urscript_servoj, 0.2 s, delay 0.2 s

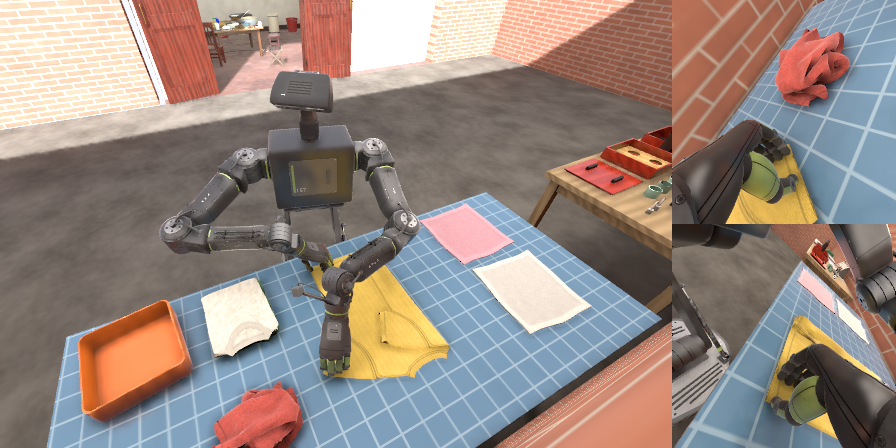R joints 76 40 -84 122 93 -58 -24, 318 -25 796, 1 0 -100, -20 98 0, 24, tips 15 27 124, 21 67 125, 4 66 125, -12 67 122, -28 70 109. L joints 75 7 -74 65 46 -68 44, 630 -28 796, 0 0 -100, -97 25 0, 29, tips 15 -25 124, 21 -69 126, 4 -69 125, -12 -69 122, -27 -72 109. Torso joints 282. Base. Camera 984 -68 1607, -73 12 -68, 16 99 0
servoj([1.3203, 0.7065, -1.4689, 2.1357, 1.6197, -1.0179, -0.4227]) # right
rq_move(190) # right
set_thumb([0.015, 0.027, 0.124]) # right
set_index([0.021, 0.067, 0.125]) # right
set_middle([0.004, 0.066, 0.125]) # right
set_ring([-0.012, 0.067, 0.122]) # right
set_little([-0.028, 0.070, 0.109]) # right
servoj([1.3126, 0.1249, -1.2893, 1.1336, 0.7995, -1.1924, 0.7598]) # left
rq_move(177) # left
set_thumb([0.015, -0.025, 0.124]) # left
set_index([0.021, -0.069, 0.126]) # left
set_middle([0.004, -0.069, 0.125]) # left
set_ring([-0.012, -0.069, 0.122]) # left
set_little([-0.027, -0.072, 0.109]) # left
set_torso([0.282])
set_base([0.000, 0.000, 0.0000])

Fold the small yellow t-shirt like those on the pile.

servoj([1.3193, 0.6940, -1.4739, 2.1316, 1.6092, -1.0199, -0.4107]) # right
rq_move(220) # right
set_thumb([0.015, 0.031, 0.124]) # right
set_index([0.021, 0.060, 0.125]) # right
set_middle([0.004, 0.058, 0.125]) # right
set_ring([-0.013, 0.057, 0.122]) # right
set_little([-0.028, 0.061, 0.109]) # right
servoj([1.3101, 0.1222, -1.2920, 1.1291, 0.8025, -1.1973, 0.7581]) # left
rq_move(218) # left
set_thumb([0.015, -0.031, 0.125]) # left
set_index([0.021, -0.059, 0.126]) # left
set_middle([0.004, -0.059, 0.126]) # left
set_ring([-0.012, -0.060, 0.122]) # left
set_little([-0.027, -0.064, 0.109]) # left
